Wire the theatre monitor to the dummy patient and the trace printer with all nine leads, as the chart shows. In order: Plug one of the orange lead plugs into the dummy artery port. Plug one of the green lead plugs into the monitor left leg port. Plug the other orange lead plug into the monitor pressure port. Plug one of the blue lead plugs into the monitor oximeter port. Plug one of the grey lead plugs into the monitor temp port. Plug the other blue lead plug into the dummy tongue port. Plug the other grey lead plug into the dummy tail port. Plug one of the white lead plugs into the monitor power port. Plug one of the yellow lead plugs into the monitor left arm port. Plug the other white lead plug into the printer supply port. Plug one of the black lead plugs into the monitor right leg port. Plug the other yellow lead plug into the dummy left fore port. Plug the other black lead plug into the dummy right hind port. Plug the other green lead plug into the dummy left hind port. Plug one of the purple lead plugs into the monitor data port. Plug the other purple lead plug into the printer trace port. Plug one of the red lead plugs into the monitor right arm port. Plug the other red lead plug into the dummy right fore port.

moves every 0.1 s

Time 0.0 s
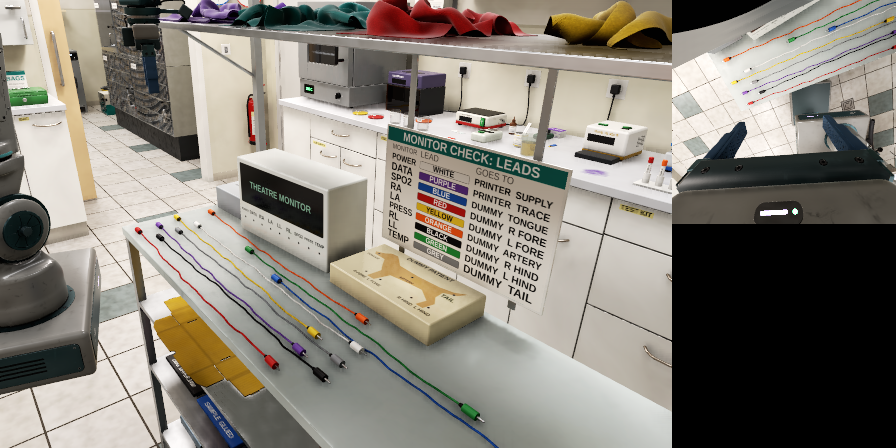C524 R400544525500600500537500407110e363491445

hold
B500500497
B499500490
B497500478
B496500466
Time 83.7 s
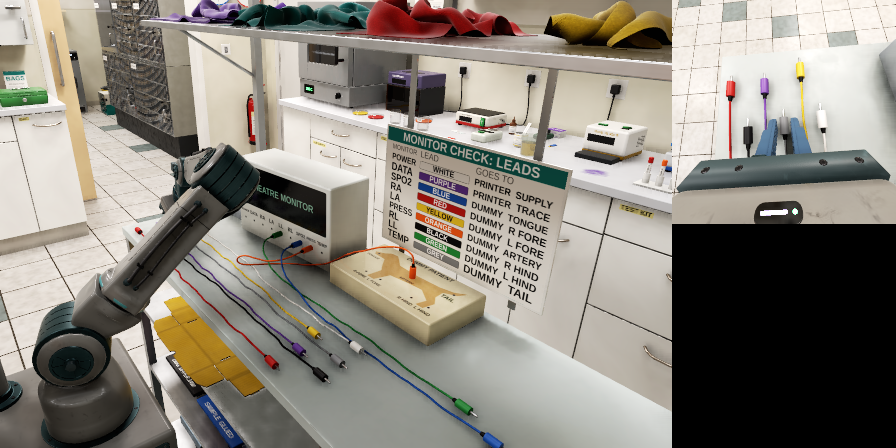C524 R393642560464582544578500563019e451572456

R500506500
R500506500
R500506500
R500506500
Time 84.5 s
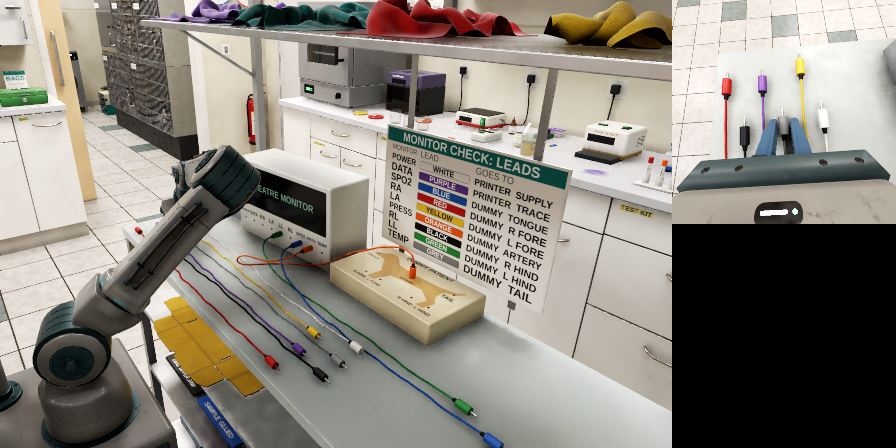C524 R393644560464582544578500563019e451572457

hold
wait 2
R500500499500500500481
hold
hold
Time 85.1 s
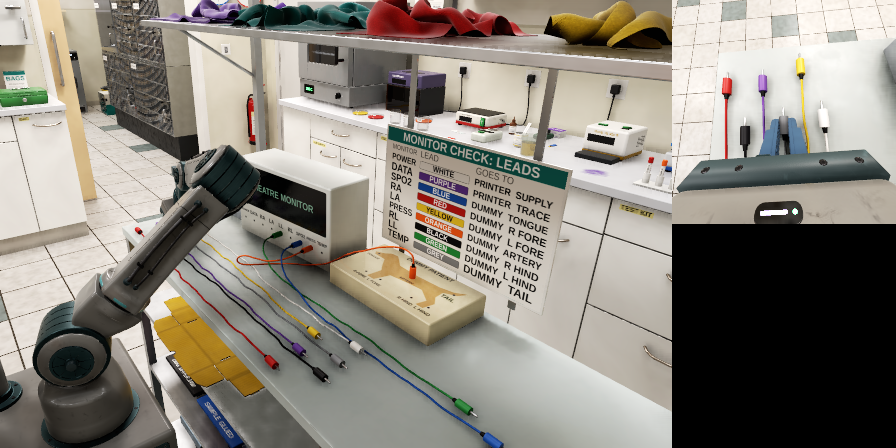C524 R393644559464582544578500563012e451572457

hold
R501493499
R502481498500501500500
R506467496500504500500
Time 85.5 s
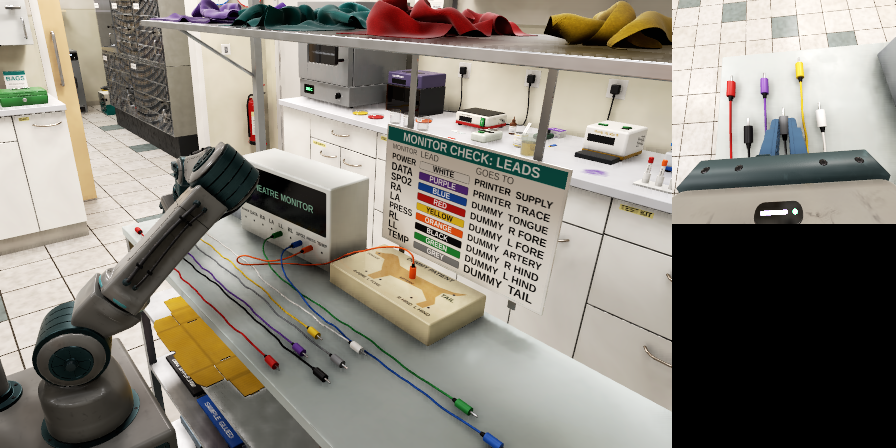C524 R393639559464582545578500562012e451571456

R512457492500508500500
R518451488500511500500
R523450485500513500500e489478464
R527453483500514500500
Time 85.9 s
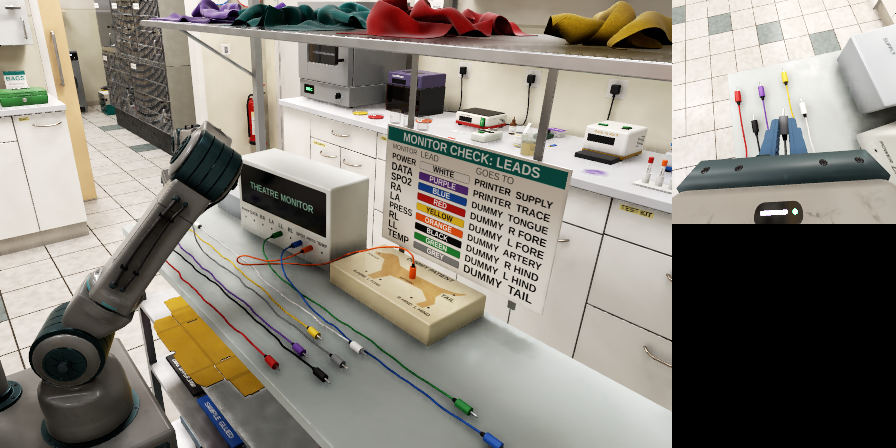C524 R400622555471582549586500551012e446562444

R530455481500516500500
R533458479500517500500
R536461477500517500500
R540467475500518500500
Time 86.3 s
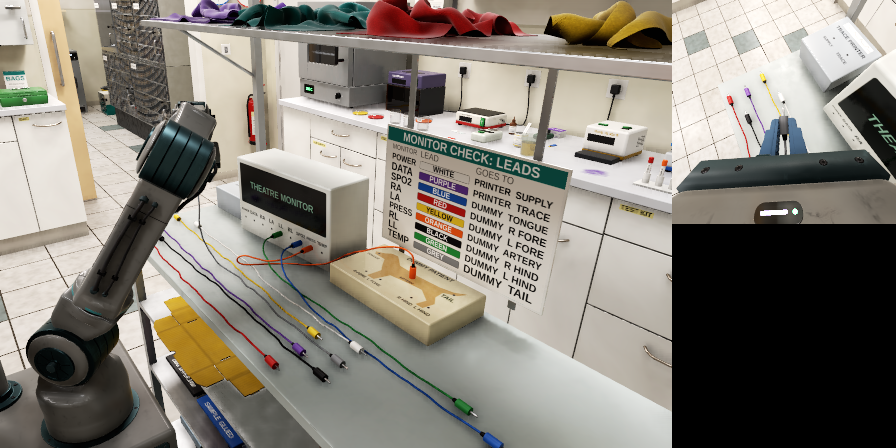C524 R413605546483582555595500530012e440555428

R543471473499519500500e486492465
R546477472499519500500
R549483472500519500500
R550492470500519500500
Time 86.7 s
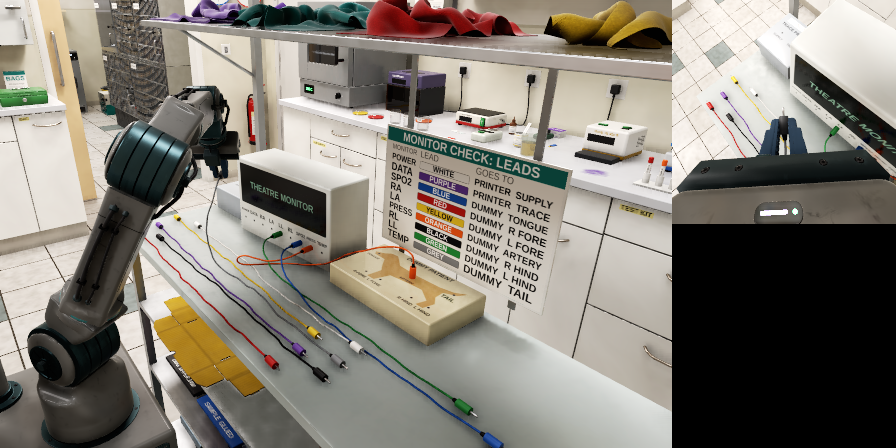C524 R434594533499582558600500501012e435552414

R550500469500519499500
R550509469500519499500
R549516470500518500500
R547524471499518500500
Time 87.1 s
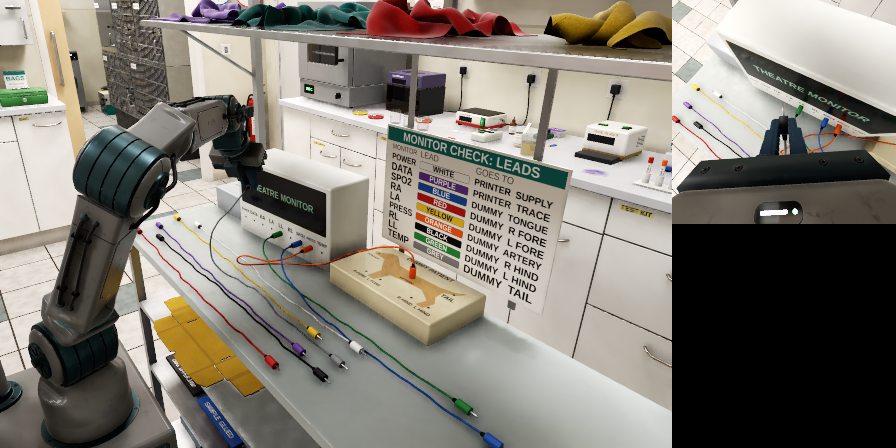C524 R453599521514582556597501475012e430552403

R545529472499517500500
R541534473500517499500
R538537474500517500500
R536540476500517500500
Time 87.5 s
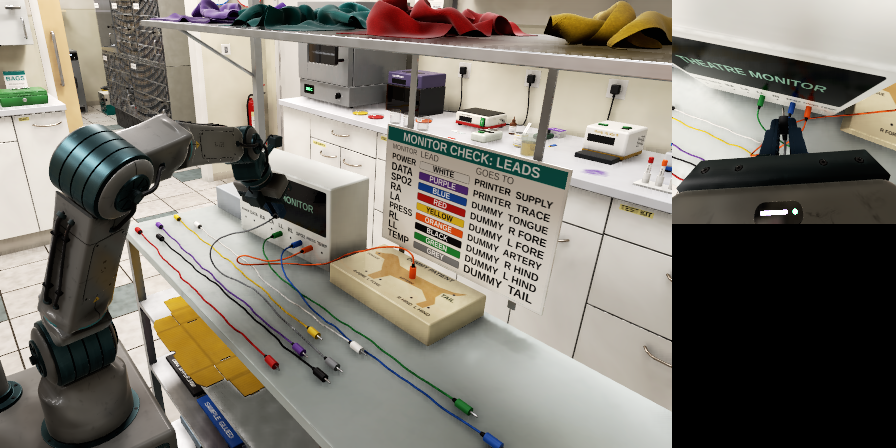C524 R470613510526582551588501453012e425550399

R534542477500517500500
R531543480500517499500
R526540483499516499500
R521532490499513499500
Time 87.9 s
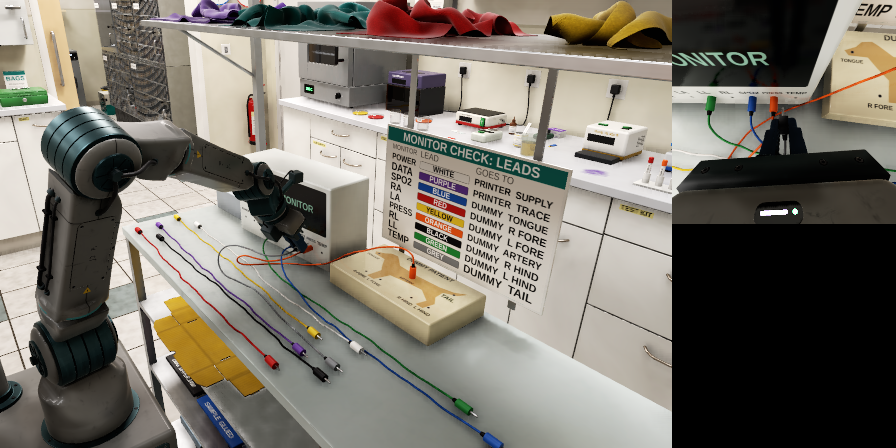C524 R482630503537582543576500435012e419546406

R516523495500510500500
R511514498
R505506500500502500500
hold
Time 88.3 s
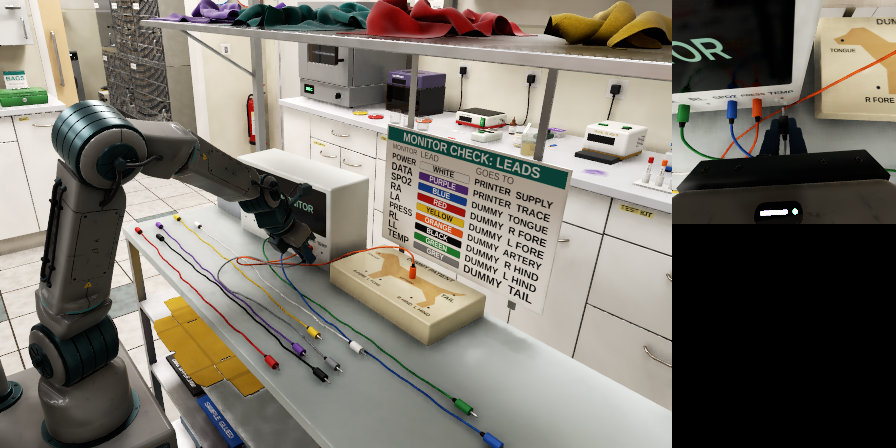C524 R486635502540582541571500430012e419545413

hold
hold
hold
R502500501
R503499503
